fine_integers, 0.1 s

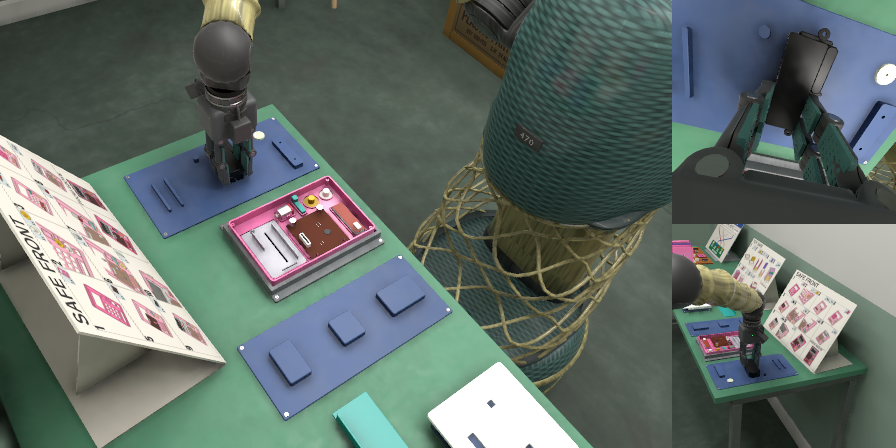R 665 -265 31, 0 0 -100, -100 4 0, 32. Camera 1017 394 799, -43 -46 -78, -79 60 8
66523,-26546,3111,21780,-22630,67,3158

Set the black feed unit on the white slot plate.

66540,-26592,3774,21782,-22631,73,2367
